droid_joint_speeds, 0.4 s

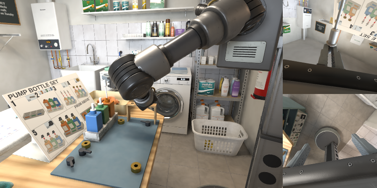R joints 135 54 -128 139 -71 16 -166, 369 -350 331, 0 0 -100, -42 -91 0, 110. L joints 53 48 -105 109 74 -35 -139, 621 300 268, 100 -5 6, 5 100 -1, 10. Torso joints 876. Base. Camera -2 883 453, 54 -78 -32, -82 -57 -1

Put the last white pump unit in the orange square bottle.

[0.01, 0.00, 0.00, 0.00, 0.00, 0.01, 0.00, 0.00, -0.05, -0.02, 0.06, -0.05, -0.03, 0.09, -0.01, 1.00, -0.002, 0.000, 0.000, 0.000]
